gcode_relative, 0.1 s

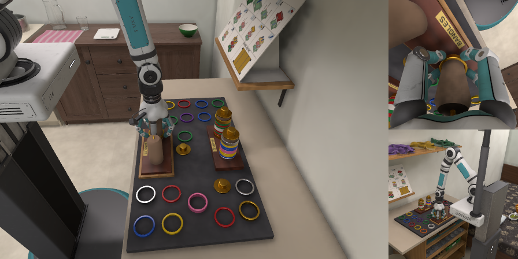R 413 55 886, 0 0 -100, 4 100 0, 57, tips 0 -37 147, 34 -11 146, 22 29 146, -21 30 146, -34 -11 147. Base. Camera 473 -573 1464, 10 73 -67, 99 -11 3

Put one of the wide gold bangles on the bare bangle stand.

G91 G1 X0.0 Y0.0 Z0.0 A0.0 B0.0 C0.0 S59.2
M100 (middle) 1.5 0.7 0.3
M100 (ring) -1.4 0.8 0.3
